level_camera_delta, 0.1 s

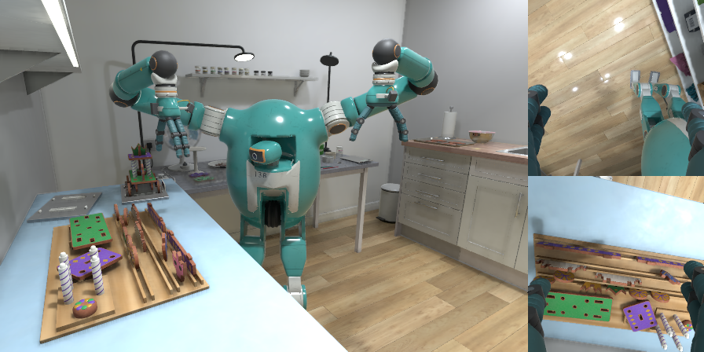R -274 149 898, 0 100 0, 69 0 -73, 126, tips 0 -75 146, 12 74 147, -12 74 147. L 341 115 923, 0 100 0, -100 0 3, 126, tips 0 75 145, 12 -74 147, -12 -74 147. Base. Camera 414, 0 25 97, 100 0 0

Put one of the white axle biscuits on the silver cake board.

R508504483500500500485t500512500i500488500m500488500 L500500500 B500500500
